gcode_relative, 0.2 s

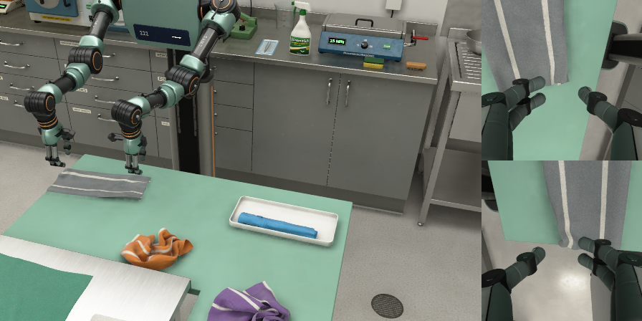R 621 -156 935, -21 1 -98, 98 9 -20, 40, tips 0 -29 145, 12 28 146, -12 28 146. L 573 108 935, -27 -7 -96, -96 -9 27, 40, tips 0 29 145, 12 -28 147, -12 -28 146. Base. Camera 1821 868 1884, -80 -26 -55, -31 95 1

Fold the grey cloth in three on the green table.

T1 G91 G1 X-1.9 Y-0.3 Z5.1 A0.0 B0.2 C0.0 S40.1
T2 G91 G1 X-1.1 Y0.0 Z4.1 A0.0 B0.0 C0.0 S40.1
